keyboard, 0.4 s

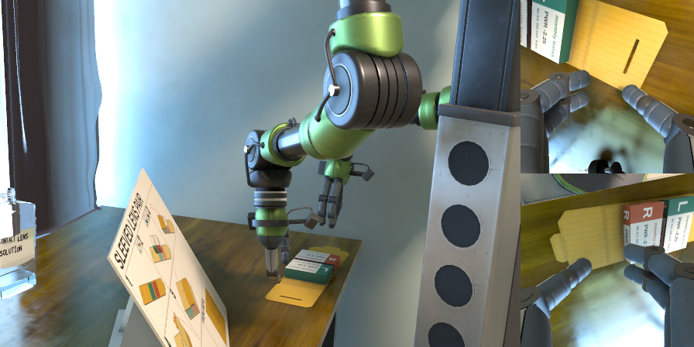R 178 440 1404, -13 93 -35, -33 -37 -87, 31, tips 0 -24 146, 12 24 147, -12 24 147. L 54 460 1156, 16 90 40, -12 42 -90, 32, tips 0 24 145, 12 -24 146, -12 -25 146. Base. Camera 1272, 1 23 97, 100 -4 0

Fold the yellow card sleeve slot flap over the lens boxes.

L> a7 f2 s9 i5 e7 j2 x1 thumb 0 0 -1 index 0 1 0 middle 0 1 0
